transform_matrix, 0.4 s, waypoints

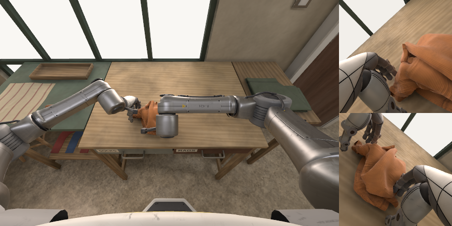R 499 25 832, 0 0 -100, 100 0 0, 52, tips 13 17 134, 25 85 135, 7 85 135, -11 85 131. L 600 188 825, -1 0 -100, -98 18 0, 76, tips 11 -5 134, 25 -97 136, 6 -96 135, -11 -97 131. Base. Head 0 53. Camera 130 1 1453, 60 0 -80, 0 -100 0
right matrix: 0.000 1.000 0.001 0.499 1.000 0.000 -0.003 0.025 -0.003 0.001 -1.000 0.832; gripper: 0.052; thumb: 0.013 0.017 0.134; index: 0.025 0.085 0.135; middle: 0.007 0.085 0.135; ring: -0.011 0.085 0.131
left matrix: -0.182 -0.983 -0.005 0.600 -0.983 0.182 -0.004 0.188 0.005 0.004 -1.000 0.825; gripper: 0.076; thumb: 0.011 -0.005 0.134; index: 0.025 -0.097 0.136; middle: 0.006 -0.096 0.135; ring: -0.011 -0.097 0.131
base: 0.000 0.000 0.000
head: 0.001 0.921

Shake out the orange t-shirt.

right matrix: 0.000 1.000 0.001 0.499 1.000 0.000 -0.004 0.025 -0.004 0.001 -1.000 0.830; ring: -0.011 0.086 0.131
left matrix: -0.182 -0.983 -0.005 0.600 -0.983 0.182 -0.004 0.188 0.005 0.004 -1.000 0.820; thumb: 0.011 -0.004 0.134; index: 0.025 -0.097 0.135; middle: 0.006 -0.097 0.135
